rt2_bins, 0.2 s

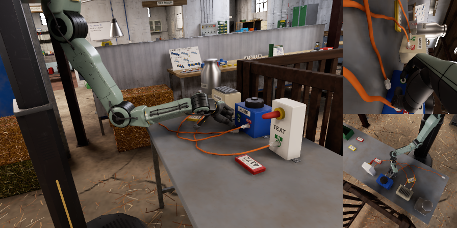R 640 -359 49, 64 -43 -64, 59 80 5, 15, tips 22 32 129, 23 80 131, 8 52 89, -13 49 79. Base. Camera -130 -1016 482, 51 79 -34, 82 -57 -9

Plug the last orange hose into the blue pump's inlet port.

0 136 125 109 128 128 122 221 128 128 128 128 128 128 128 128 128 128 128 128 128 128 128
